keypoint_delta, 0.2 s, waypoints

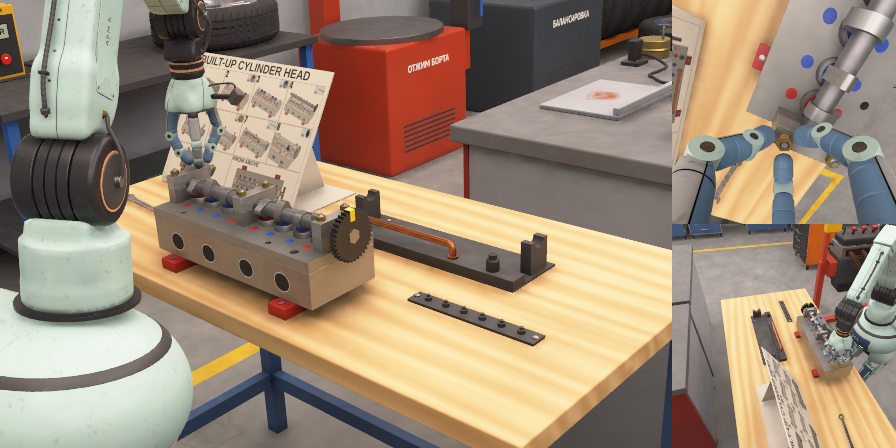R -280 488 1542, 0 100 0, -76 0 -65, 20, tips 0 -18 147, 16 9 146, -16 9 147. Base. Camera 655, -2 38 92, 100 6 0

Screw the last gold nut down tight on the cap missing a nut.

R500500500497500497504500503t500502500i498499500m502499500 B500500500
